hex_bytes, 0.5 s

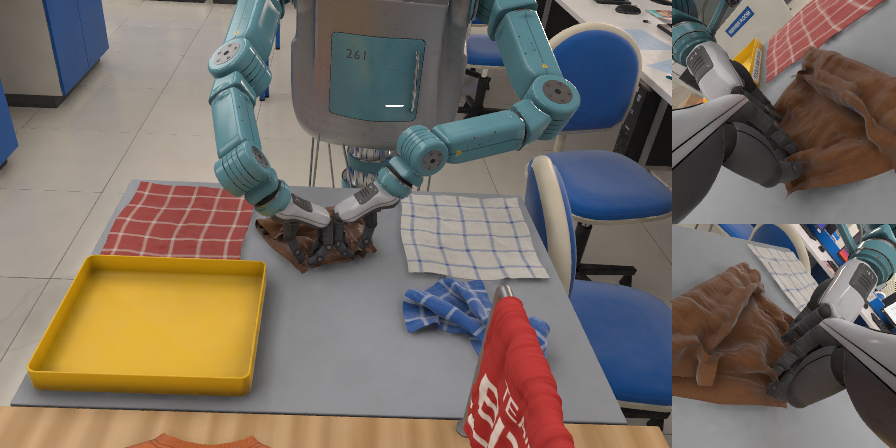R -18 669 882, 3 100 0, 98 -3 21, 4, tips 15 35 124, 21 56 126, 4 51 125. L 60 669 910, -2 100 -1, 94 2 33, 9, tips 15 -29 125, 21 -54 126, 4 -52 125. Base. Camera 685, 3 56 83, 100 -5 0

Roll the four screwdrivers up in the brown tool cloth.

7FF8357FF800800800FFF8008527EF7F77BE7EA8007D98007F97C5800800800800FFB7FE7BA7F780182B7EC8008347FD800800800
